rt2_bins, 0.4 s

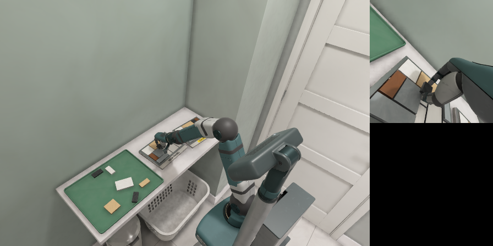R 644 25 57, 21 -6 -98, 97 12 20, 12, tips 15 28 125, 15 66 126, 6 44 68. Base. Camera -173 604 1109, 55 -52 -65, -64 -76 7

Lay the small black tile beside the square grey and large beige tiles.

0 129 116 121 129 127 124 255 127 129 127 128 128 128 128 128 127 128 128 128
